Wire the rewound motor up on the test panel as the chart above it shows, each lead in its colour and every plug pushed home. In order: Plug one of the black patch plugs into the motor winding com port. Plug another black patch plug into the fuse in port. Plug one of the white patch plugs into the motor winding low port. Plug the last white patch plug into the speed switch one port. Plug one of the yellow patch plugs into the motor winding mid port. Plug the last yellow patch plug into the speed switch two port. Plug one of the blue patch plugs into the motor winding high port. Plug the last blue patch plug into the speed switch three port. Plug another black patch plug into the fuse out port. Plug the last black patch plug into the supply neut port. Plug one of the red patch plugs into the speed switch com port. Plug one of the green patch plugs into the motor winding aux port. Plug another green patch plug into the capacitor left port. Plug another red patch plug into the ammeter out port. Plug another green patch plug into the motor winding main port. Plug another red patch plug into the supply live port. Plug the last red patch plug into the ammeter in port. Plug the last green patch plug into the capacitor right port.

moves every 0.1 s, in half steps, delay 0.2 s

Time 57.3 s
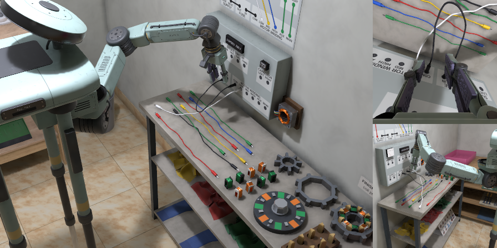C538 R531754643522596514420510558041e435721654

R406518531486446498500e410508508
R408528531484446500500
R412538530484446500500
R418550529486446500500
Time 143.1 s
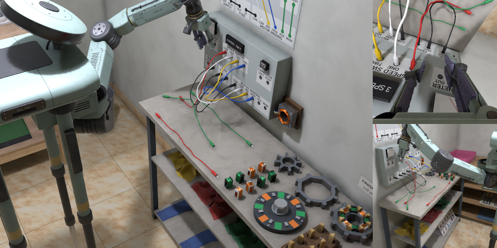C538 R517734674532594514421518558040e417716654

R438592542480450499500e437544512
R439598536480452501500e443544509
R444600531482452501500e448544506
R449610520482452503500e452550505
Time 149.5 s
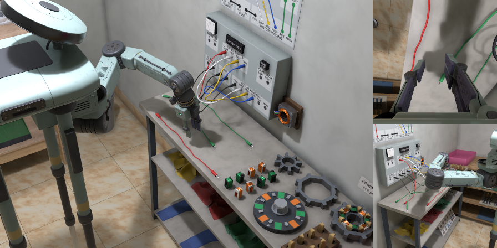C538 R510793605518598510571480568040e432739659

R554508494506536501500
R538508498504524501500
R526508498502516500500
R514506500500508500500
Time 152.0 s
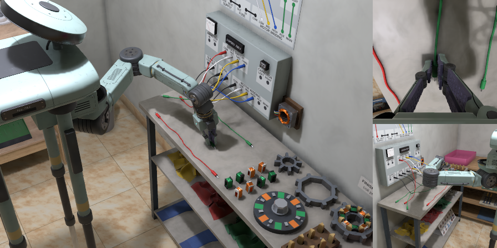C538 R525804603519598510587479544011e444745656

R499482492e504484497
R499472478500498500500e511476494
R498466464500494500500e524478488
R500462447500486498500e538476482
R500462435497478496500e545472477
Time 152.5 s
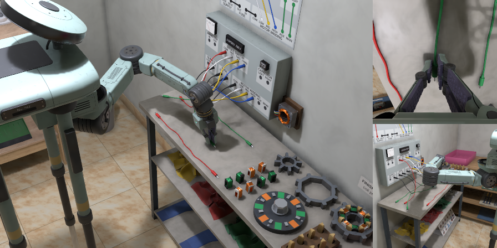C538 R524800600519598510587479545011e447741655

R501466427495470497500e552472472
R501470427495464495500e554478469
R499472431493458493500e550478468
R498474438491454493500
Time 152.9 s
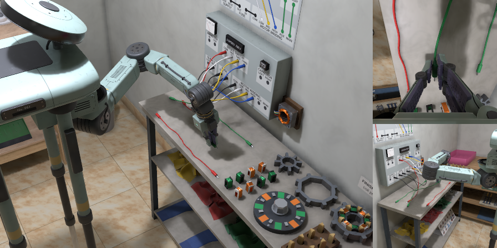C538 R524792587519597512577478560010e457735649

R497476444491448493500
R498480448491448491500
R499482454489446492500
R497484458489446492500
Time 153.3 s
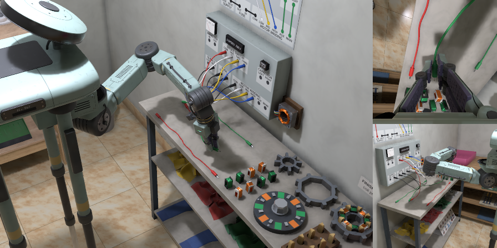C538 R524788576520597513556478580010e464732645

R498484462489446492500e523480476
R496484464489448492500e519476477
R497484466489448492500
R497486468489446492500
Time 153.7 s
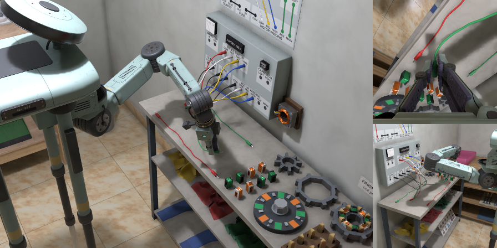C538 R524784567521597514520482596010e470729639

R497488470489446492500
R497488470489448492500
R498488472489450492500e513480478
R498488474489450492500
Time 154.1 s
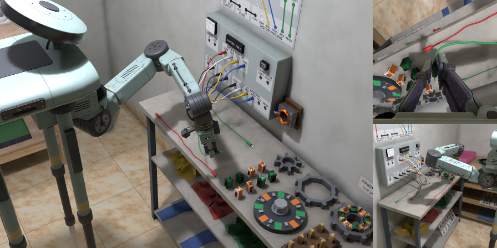C538 R523781560522597514478491597010e475725634

R499490480489456494500
R498492484491466495500
R498494488493476497500
R499496492497484496500
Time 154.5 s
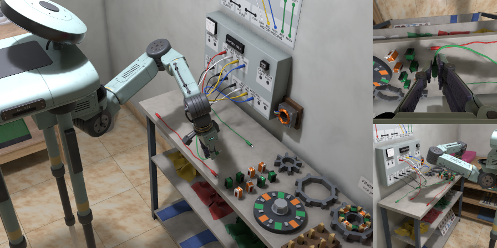C538 R523779555522597514448500585010e477722630

hold
R500500500500498500500
hold
hold
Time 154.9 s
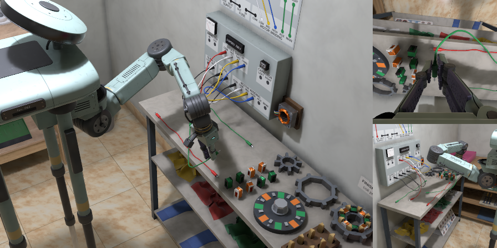C538 R522778553522596514439502580010e477721629

hold
hold
hold
hold
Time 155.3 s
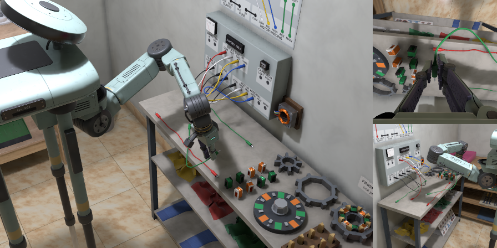C538 R522778553522597514439502580010e477721629

hold
hold
hold
hold
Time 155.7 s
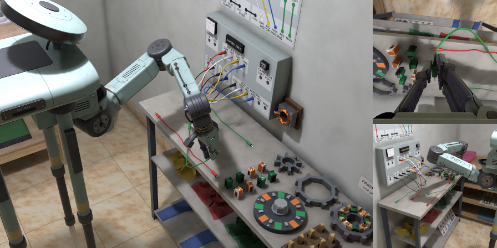C538 R522778553522597514439502580010e477721629

R500486500
R507470505500502500500
R528462522500506502500
R553462540501510504500e487494510
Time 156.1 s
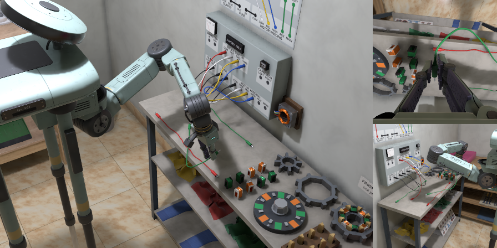C538 R522777553522596514439502580010e477721629

R576462561501512506500e489498510
R593458575503514504500e491502509
R596462582503516504500e497508507
R597464588503516504500e502508502
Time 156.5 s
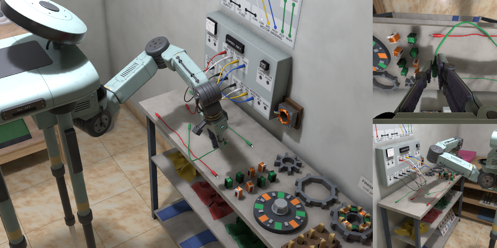C538 R532769561520597513444500583010e475720631

R593468593501514504500e506506497
R589470591501512504500e511502490
R593466591501514506500e523500476
R588466585501514506500e529498467
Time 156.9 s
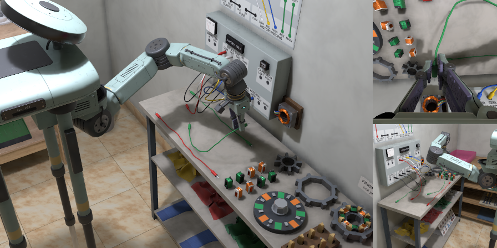C538 R551762578518598511454498589010e475721631

R540498585499500504500e506508499
R488530589494484503500e468520543
R460546581494478501500
R459542563494480503500
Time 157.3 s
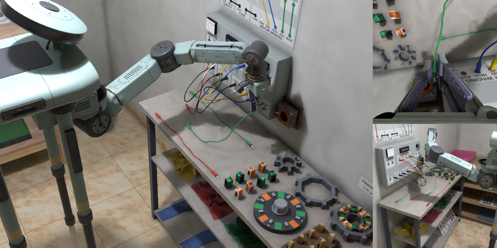C538 R566757596513599509460497591010e479722627

R476530542496486503500
R494518527498492502500
R502508514
hold
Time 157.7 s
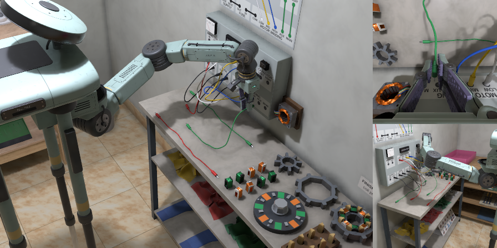C538 R559765611511599507447500585010e471728638

R500500500
hold
hold
hold
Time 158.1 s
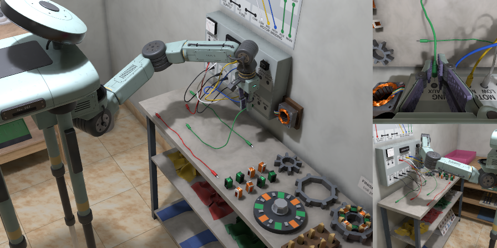C538 R559766612511599507447500585010e471728638

R509502505498498500500
R517502507498496500500
R522502511
R518500509
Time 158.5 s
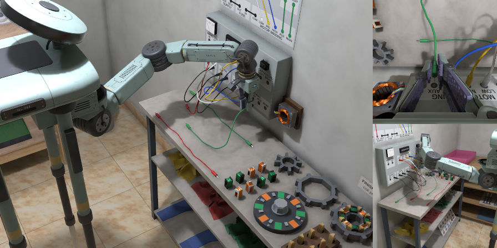C538 R560766612511599507446500584010e471728638

R513496508505500493500
R511494506508500487500e489486506
R511492506511500482500e481486511
R513496508511500480500
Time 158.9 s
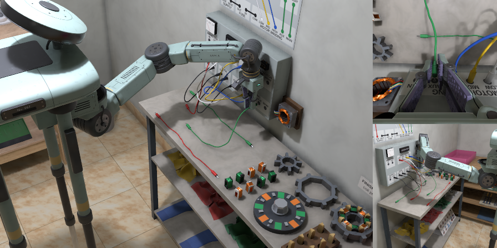C538 R563766614511599507445500584011e473728636

R516498510508500485500
R520498513504500489500
hold
R511500508503500495500
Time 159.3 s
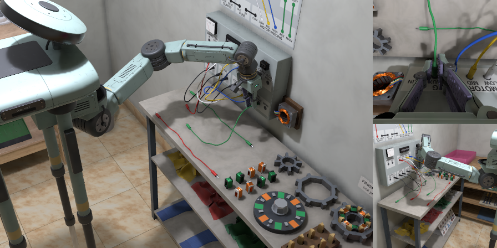C538 R565766615521597513445501583011e470727638

R505500503
R500500500
R498500498
hold
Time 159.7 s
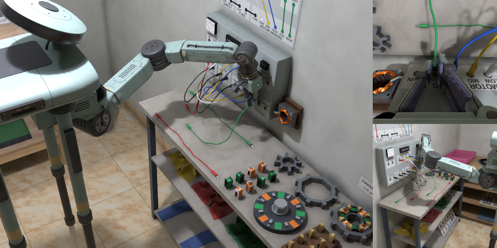C538 R566766615522597514445500583010e470727638

hold
R498500500500500500510
R498500500500500500507
hold
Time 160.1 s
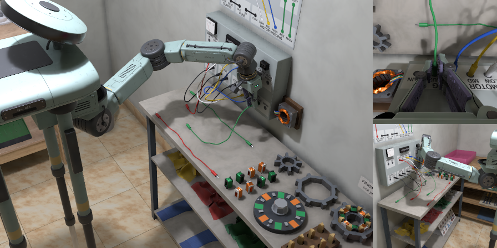C538 R566766615523596515445501583011e469727639

hold
R500498500500500500506
R497484496
R491470491500498500500
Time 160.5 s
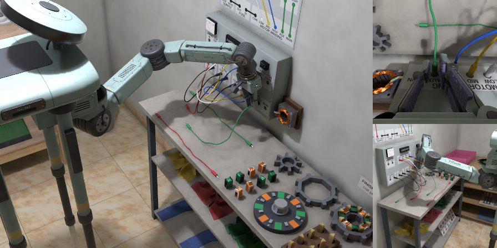C538 R565766615523596515445501583018e469727639

R476460473498490500500e493472495
R461460456496478499516e489468496
R441468436494464499500e484468499
R426482429491456497500e479476505
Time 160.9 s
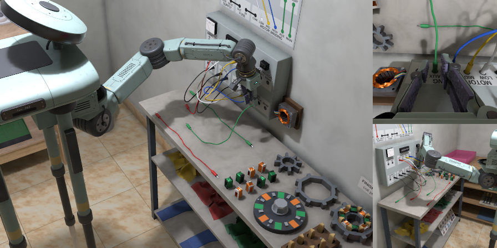C538 R562760612523596515441501581025e468722638

R413502435491452497500e470484515
R407522448489450496500e463492522
R403540463487448496500e456502529
R405550476487450496500e451510534
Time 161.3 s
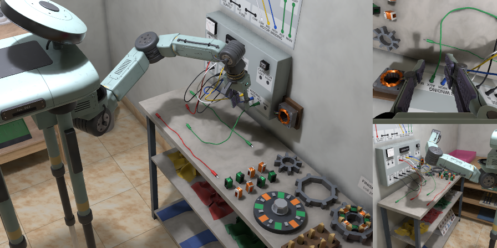C538 R549757600521596517422506562040e464719640

R406562492487452496500e445518537
R408568508487452496500e435524540
R415574527487452496500
R422578543488452498500
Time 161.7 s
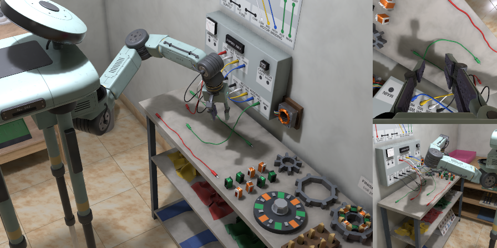C538 R527768594519597516405515527040e450721649

R430582556488452498500
R439578564488454498500e410544534
R449566577488454500500e409544528
R460550583486456500500e412540520
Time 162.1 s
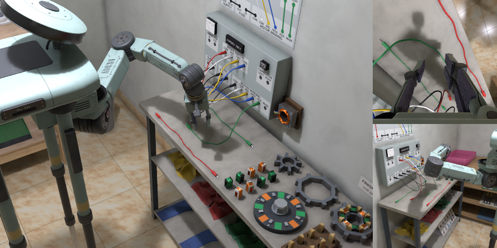C538 R513782602517597514402518496040e437728655

R474534577486464502500e427534513
R480522568486470502500e442526507
R489514548490480502500
R495510531494486501500
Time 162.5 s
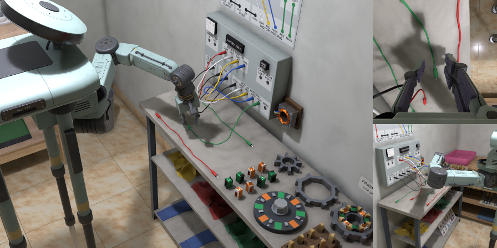C538 R505793618514599510408517466040e420736660

R498506514
R499502504
hold
hold
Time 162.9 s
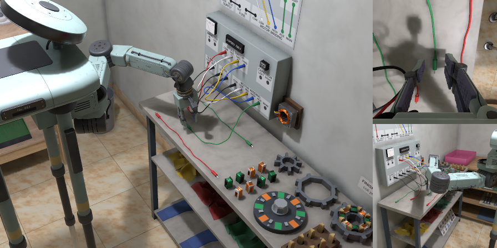C538 R503795625513599506412514455040e414740660

R500514502502502500479
R501528504502504500500
R503536504
R503532504500502500500
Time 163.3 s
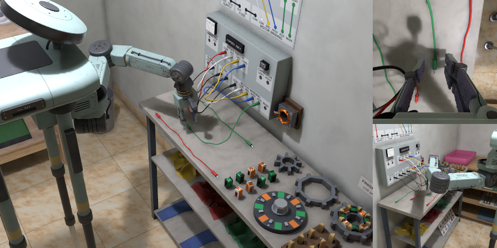C538 R503797625513599506412514456036e414741660

R504524501
R502518502
R502510502
R500504500
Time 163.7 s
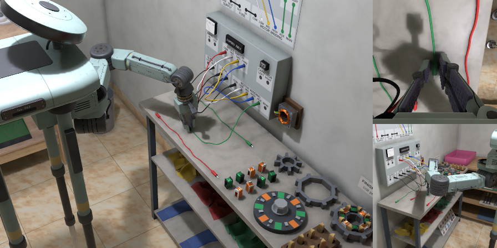C538 R504803626513599506411514457019e414744661

R500504500500500500482
hold
hold
hold
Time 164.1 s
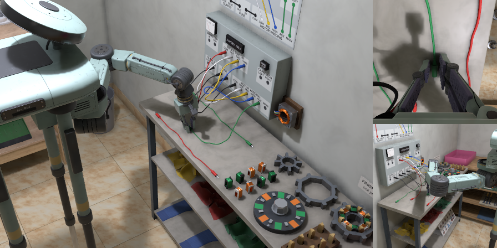C538 R504804626513599506411514457016e414744661

hold
hold
hold
hold
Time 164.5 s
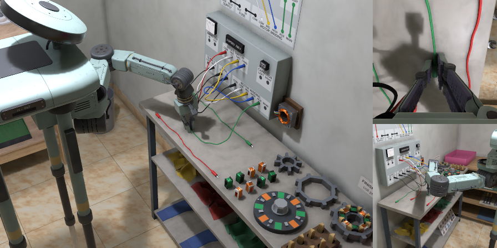C538 R504804626513599506411514457010e414744661

R497488496502502500500
R496474486504506499500e502476498
R492464465508514497500
R493462442511526494500
R507454428515538496500
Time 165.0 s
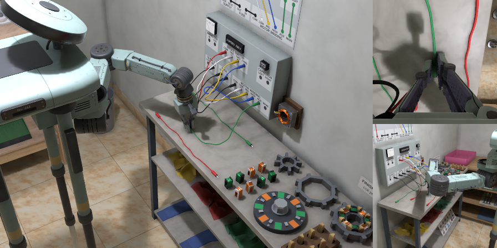C538 R503802625513599507410515459010e414742661

R526446423514544500500
R549436427513548504500e592450482
R565428435511548506500e599450474
R570424444509548507500e596452467
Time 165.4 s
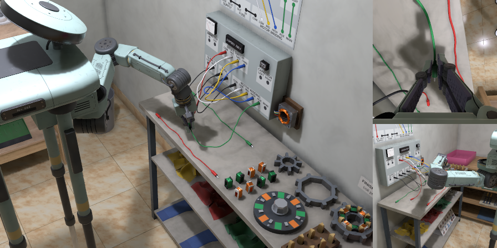C538 R505792611518597513404520482010e423735659

R571424448509548507500e587460464
R577422460509550507500e583462459
R579422475509550507500
R581420498507550507500
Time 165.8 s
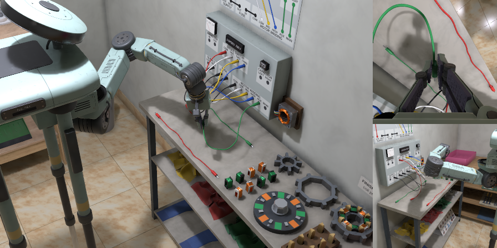C538 R518777599518597514403515517010e442726653

R579418516507548509500
R578420532505548507500
R576422543505548507500e539478468
R570424548504546510500e539476464
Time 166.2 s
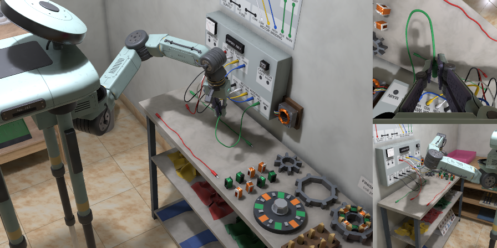C538 R537758598516598513416506554010e459720643

R566426548502544510500e544476457
R562438545499538508500
R553454538499528506500
R537474529501516504500
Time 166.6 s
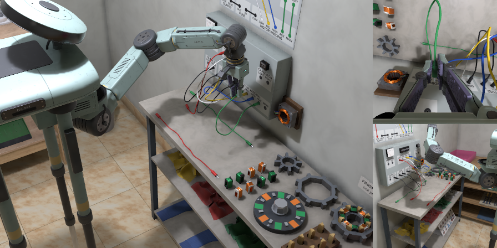C538 R551743608512599508438501578010e468715635

R527486520502508502500
R514498512
hold
hold
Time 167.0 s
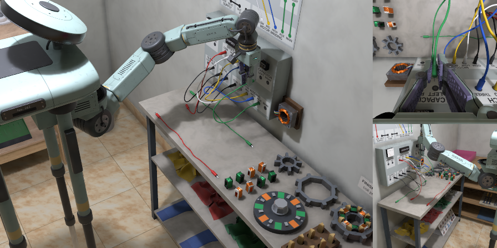C538 R558738613510599506446500584010e472714630

R500500500
R502500502
R509500507
R516502514498498500500
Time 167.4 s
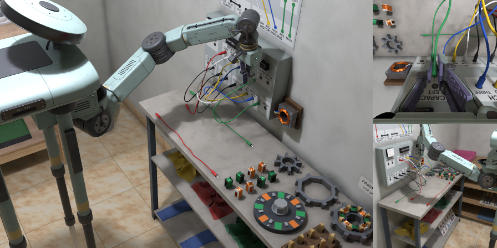C538 R558738613510599507446500584010e473715630

R520502513
R518500511500498498500
R513496508507500491500
R509494507511500482500e476490518
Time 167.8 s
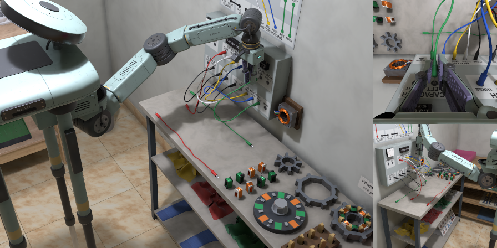C538 R562738615510599506446500584010e475715628

R511494506516500475500e466490528
R513496508516500473500e462494530
R516498510511500478500
R520500511506500485500
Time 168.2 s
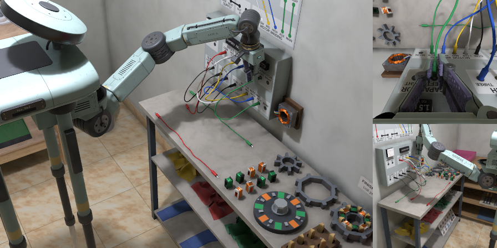C538 R563738616519597512445500584011e472714631

R518500509
hold
R505500503503500495500
R500500500
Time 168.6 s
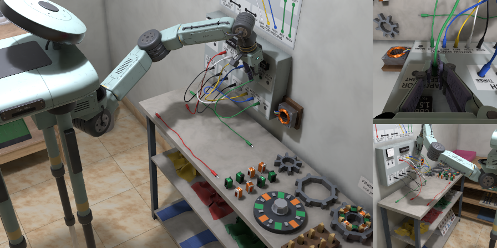C538 R564737617527595517445501584010e469714633

R498500498
hold
hold
R500500500500500500510
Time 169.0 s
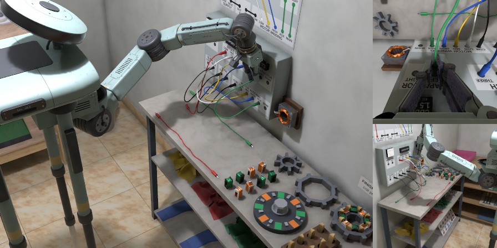C538 R564737617529594518445500584010e468714634

R498500500500500500508
hold
R500500500
R500498498500500500505
